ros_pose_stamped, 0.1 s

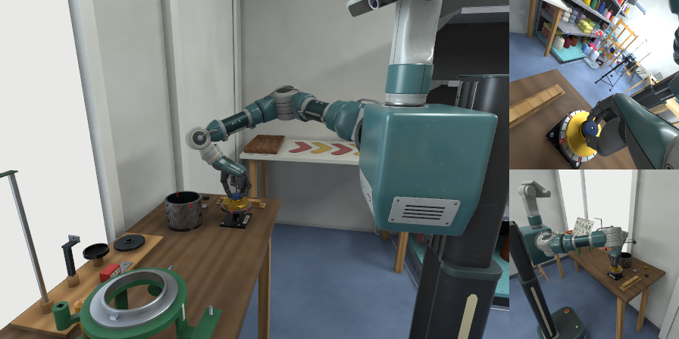R 456 -294 100, -5 -1 -100, -97 -22 5, 21, tips 12 28 124, 25 62 125, 7 66 125, -10 42 56, -22 42 51. Base. Camera 236 613 469, 16 -94 -29, -99 -17 0
pose: {position: {x: 0.4559, y: -0.2936, z: 0.0997}, orientation: {x: 0.782, y: -0.622, z: -0.014, w: 0.019}}
gripper: {position: 0.0214}
thumb: {thumb_x: 0.0123, thumb_y: 0.0277, thumb_z: 0.1240}
index: {index_x: 0.0249, index_y: 0.0623, index_z: 0.1255}
middle: {middle_x: 0.0066, middle_y: 0.0658, middle_z: 0.1250}
ring: {ring_x: -0.0097, ring_y: 0.0424, ring_z: 0.0559}
little: {little_x: -0.0217, little_y: 0.0419, little_z: 0.0510}
base: {forward: 0.0000, left: 0.0000, turn_left: 0.000}

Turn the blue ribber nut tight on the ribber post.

pose: {position: {x: 0.4548, y: -0.2940, z: 0.0999}, orientation: {x: 0.659, y: -0.751, z: -0.021, w: 0.013}}
gripper: {position: 0.0061}
thumb: {thumb_x: 0.0181, thumb_y: 0.0535, thumb_z: 0.1152}
index: {index_x: 0.0223, index_y: 0.0506, index_z: 0.1216}
middle: {middle_x: 0.0054, middle_y: 0.0543, middle_z: 0.1207}
ring: {ring_x: -0.0100, ring_y: 0.0419, ring_z: 0.0563}
little: {little_x: -0.0214, little_y: 0.0419, little_z: 0.0511}
